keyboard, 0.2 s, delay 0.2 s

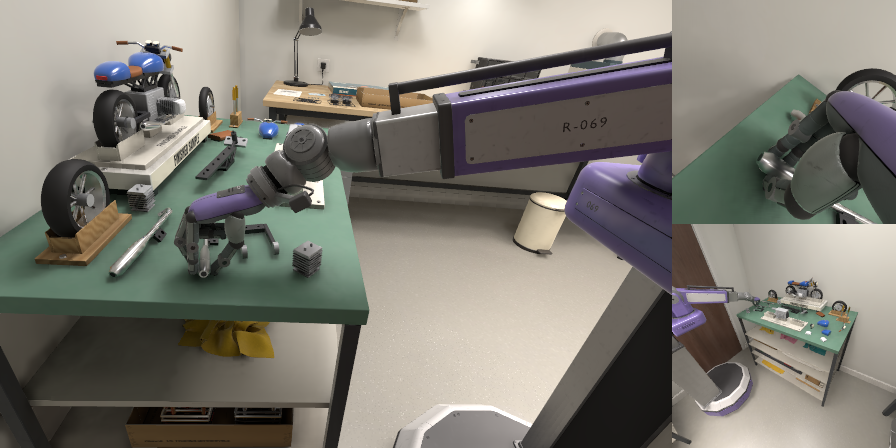R -164 322 424, -21 96 -20, -94 -25 -21, 13, tips 15 32 122, 24 59 122, 6 60 123, -8 30 73, -16 31 63. Base. Camera 1201, 5 48 88, 99 -11 0

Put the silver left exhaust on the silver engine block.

> r14 w3 x13 ring 0 -1 -2
